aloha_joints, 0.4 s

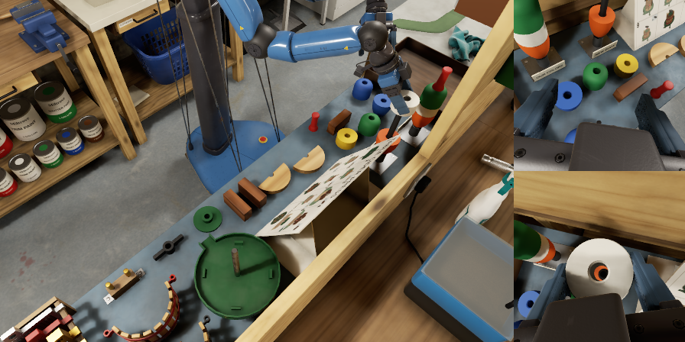R joints -10 23 90 0 -74 1, 692 -111 282, 62 10 -78, 16 -99 0, 71. L joints 9 2 105 46 -82 -62, 534 122 240, 42 -66 -62, -84 -54 0, 94. Torso joints 821. Base. Camera 712 -979 1013, -29 49 -82, 86 51 0
[0.150, 0.032, 1.826, 0.811, -1.439, -1.088, 1.00, -0.171, 0.399, 1.577, -0.006, -1.298, 0.013, 0.75, 0.821, 0.000, 0.000, 0.000]

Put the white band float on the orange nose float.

[0.150, 0.032, 1.827, 0.811, -1.439, -1.088, 1.00, -0.174, 0.382, 1.538, -0.017, -1.246, 0.012, 0.65, 0.821, 0.000, 0.000, 0.000]
